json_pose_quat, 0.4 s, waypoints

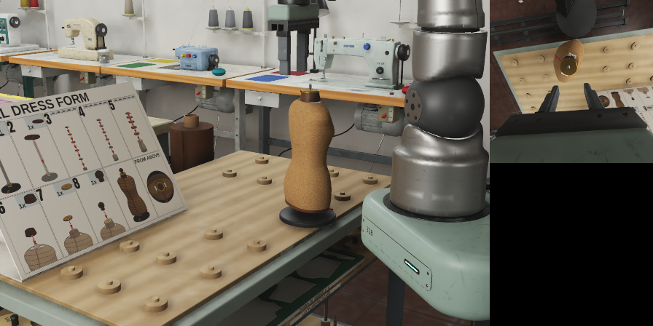R 165 -346 318, 0 0 -100, 79 61 0, 48. Base. Camera 580 881 492, -24 -93 -27, -97 25 -1
{"arm": {"position": [0.165, -0.346, 0.318], "rotation": [0.001, -0.442, -0.897, 0.001], "gripper": 0.048}, "base": [0.000, 0.000, 0.000]}

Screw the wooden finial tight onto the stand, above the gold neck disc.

{"arm": {"position": [0.226, -0.414, 0.279], "rotation": [-0.001, -0.289, -0.957, -0.001], "gripper": 0.044}}
